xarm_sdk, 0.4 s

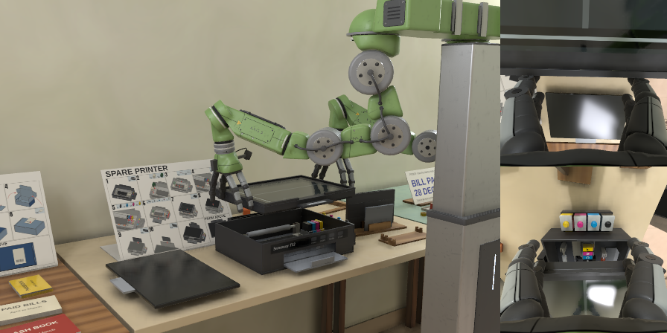R 407 23 202, 0 12 -99, -100 -1 0, 126, tips 19 -74 147, 18 74 147, -18 74 147, -18 -74 147. L 401 431 196, 0 -13 -99, -100 -1 0, 126, tips 19 74 146, 18 -74 147, -18 -74 147, -18 74 147. Base. Camera -894 1262 567, 81 -56 -17, -57 -82 0
right.set_servo_cartesian([407.3, 22.5, 201.9, -180.0, 7.1, -89.3])
right.set_gripper_position(850)
right.move_thumb(18.8, -74.3, 146.7)
right.move_index(18.4, 74.1, 146.5)
right.move_middle(-18.4, 74.0, 146.6)
right.move_ring(-18.4, -73.9, 147.2)
left.set_servo_cartesian([401.3, 431.0, 196.5, 179.9, -7.6, -89.3])
left.set_gripper_position(850)
left.move_thumb(18.5, 74.2, 146.4)
left.move_index(18.4, -73.9, 146.6)
left.move_middle(-18.4, -73.9, 146.6)
left.move_ring(-18.4, 73.9, 146.7)
base.move(0.0, 0.0, 0.0)

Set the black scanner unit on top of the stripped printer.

right.set_servo_cartesian([402.8, 34.7, 207.5, -179.7, 8.6, -89.9])
right.move_thumb(18.7, -74.2, 146.8)
right.move_index(18.4, 74.0, 146.6)
right.move_middle(-18.4, 70.3, 147.5)
right.move_ring(-18.4, -76.2, 145.7)
left.set_servo_cartesian([400.6, 419.3, 195.0, 180.2, -9.0, -89.8])
left.set_gripper_position(849)
left.move_thumb(26.8, 76.5, 145.0)
left.move_index(18.4, -72.6, 147.3)
left.move_middle(-18.4, -73.2, 146.2)
left.move_ring(-18.4, 73.2, 146.2)
base.move(-3.4, 0.6, -0.4)
